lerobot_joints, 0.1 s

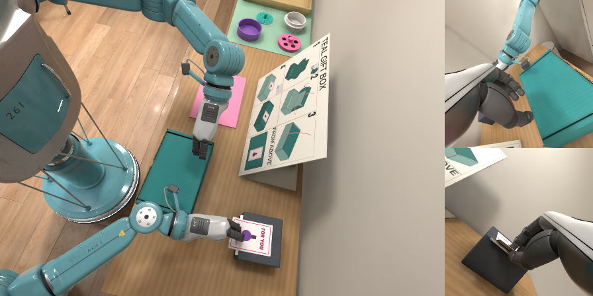R joints 70 35 -76 88 -17 -48 89, 721 -174 89, 67 2 -74, 74 3 67, 0, tips 15 38 123, 21 53 125, 4 54 125. L joints 95 20 -78 68 109 -66 -45, 584 15 154, 0 -7 -100, -4 100 -7, 34, tips 15 -22 124, 21 -71 125, 4 -72 125. Torso joints 222. Base. Camera 631 -239 691, 1 43 -90, 97 21 12
{"right_j1.pos": 69.8, "right_j2.pos": 35.5, "right_j3.pos": -76.3, "right_j4.pos": 87.7, "right_j5.pos": -16.8, "right_j6.pos": -48.2, "right_j7.pos": 89.2, "right_grip.pos": 0, "right_thumb_x.pos": 15.3, "right_thumb_y.pos": 38.5, "right_thumb_z.pos": 123.0, "right_index_x.pos": 21.2, "right_index_y.pos": 53.3, "right_index_z.pos": 125.2, "right_middle_x.pos": 4.1, "right_middle_y.pos": 54.1, "right_middle_z.pos": 124.5, "left_j1.pos": 95.4, "left_j2.pos": 20.0, "left_j3.pos": -78.2, "left_j4.pos": 68.0, "left_j5.pos": 109.0, "left_j6.pos": -66.0, "left_j7.pos": -45.4, "left_grip.pos": 36, "left_thumb_x.pos": 15.1, "left_thumb_y.pos": -22.3, "left_thumb_z.pos": 124.1, "left_index_x.pos": 21.2, "left_index_y.pos": -71.1, "left_index_z.pos": 125.3, "left_middle_x.pos": 4.1, "left_middle_y.pos": -71.8, "left_middle_z.pos": 125.0, "t1.pos": 222.3, "forward.pos": 0.0, "left.pos": 0.0, "turn_left.pos": 0.0}

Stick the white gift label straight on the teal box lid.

{"right_j1.pos": 70.6, "right_j2.pos": 35.9, "right_j3.pos": -76.1, "right_j4.pos": 88.8, "right_j5.pos": -15.3, "right_j6.pos": -48.8, "right_j7.pos": 88.0, "right_grip.pos": 0, "right_thumb_x.pos": 16.1, "right_thumb_y.pos": 43.0, "right_thumb_z.pos": 122.3, "right_index_x.pos": 20.9, "right_index_y.pos": 47.9, "right_index_z.pos": 123.5, "right_middle_x.pos": 4.2, "right_middle_y.pos": 52.8, "right_middle_z.pos": 123.9, "left_j1.pos": 95.4, "left_j2.pos": 20.0, "left_j3.pos": -78.2, "left_j4.pos": 68.1, "left_j5.pos": 109.0, "left_j6.pos": -66.0, "left_j7.pos": -45.3, "left_grip.pos": 35, "left_thumb_x.pos": 15.2, "left_thumb_y.pos": -22.2, "left_thumb_z.pos": 124.2, "left_index_x.pos": 21.9, "left_index_y.pos": -71.2, "left_index_z.pos": 125.3, "left_middle_x.pos": 4.0, "left_middle_y.pos": -72.2, "left_middle_z.pos": 125.0, "t1.pos": 222.2, "forward.pos": 0.1, "left.pos": 0.0, "turn_left.pos": 0.0}
